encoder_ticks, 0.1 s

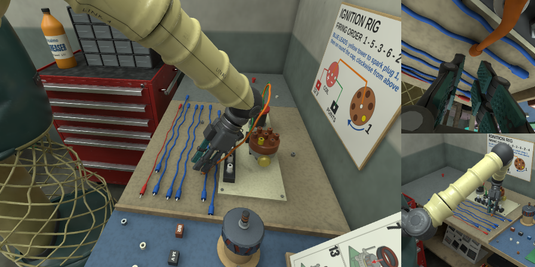R joints 127 38 14 91 -37 -75 19, 662 -440 54, -51 8 -85, -16 -99 0, 21. Torso joints 657. Base. Camera 507 -868 520, 27 74 -61, 94 -35 -1
3494,2478,2209,3084,1629,1190,2262,21,657,0,0,2048

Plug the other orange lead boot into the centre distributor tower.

3477,2480,2221,3068,1624,1191,2262,21,657,0,0,2048
